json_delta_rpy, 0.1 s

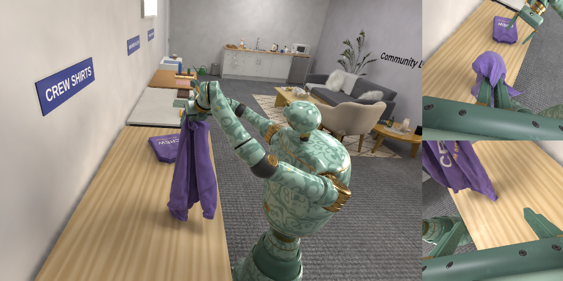R 494 -413 1202, 29 56 -78, 88 -47 -1, 110. L 539 -70 1401, 13 -69 -72, -98 -17 -2, 7. Base. Camera 680 826 1781, -22 -86 -46, -98 19 9

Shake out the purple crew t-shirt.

{"right": {"position": {"x": 0.2, "y": 0.2, "z": 7.8}}, "left": {"position": {"x": 0.5, "y": -0.2, "z": 7.8}, "grip": 0.05}}
